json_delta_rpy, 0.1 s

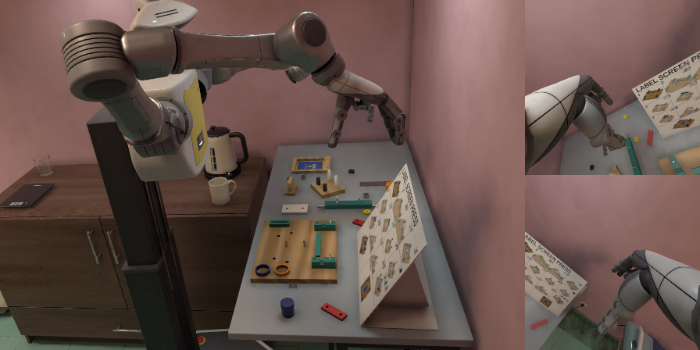R 536 -411 555, 0 0 -100, 100 0 0, 104, tips 9 -10 133, 25 112 135, 7 113 135, -11 113 131. L 593 93 402, 0 0 -100, -100 3 0, 48, tips 11 -7 134, 16 -94 136, 6 -47 80, -11 -43 71. Base. Camera 399 -1259 922, -7 89 -45, 99 3 -11

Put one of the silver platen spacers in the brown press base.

{"left": {"position": {"x": 4.2, "y": 13.2, "z": -22.6}, "rotation": {"roll": 0.0, "pitch": 0.1, "yaw": -0.2}, "grip": 0.33, "thumb": {"thumb_x": 0.5, "thumb_y": -2.8, "thumb_z": 0.0}, "index": {"index_x": 0.0, "index_y": 3.3, "index_z": 0.1}}}
